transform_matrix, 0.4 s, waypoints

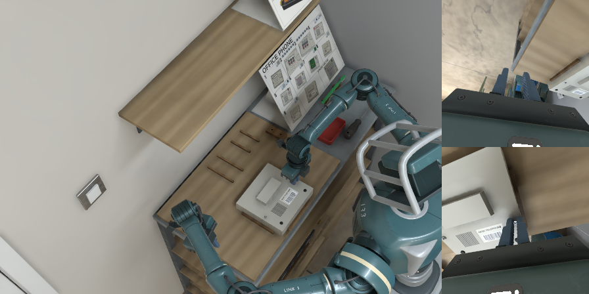R 405 -62 70, 1 0 -100, -7 -100 0, 8. L 462 336 148, -33 -6 -94, 16 -99 0, 30. Base. Camera -26 770 1639, 38 -42 -82, -81 -59 -8
right matrix: 0.997 -0.073 0.014 0.405 -0.073 -0.997 0.003 -0.062 0.014 -0.004 -1.000 0.070; gripper: 0.008
left matrix: 0.928 0.161 -0.335 0.462 0.150 -0.987 -0.059 0.336 -0.340 0.005 -0.940 0.148; gripper: 0.030
base: 0.000 0.000 0.000

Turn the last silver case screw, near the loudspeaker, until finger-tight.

right matrix: 0.551 -0.834 0.011 0.404 -0.834 -0.551 -0.009 -0.062 0.013 -0.005 -1.000 0.069; gripper: 0.005
left matrix: 0.928 0.162 -0.335 0.461 0.150 -0.987 -0.060 0.336 -0.340 0.005 -0.940 0.148
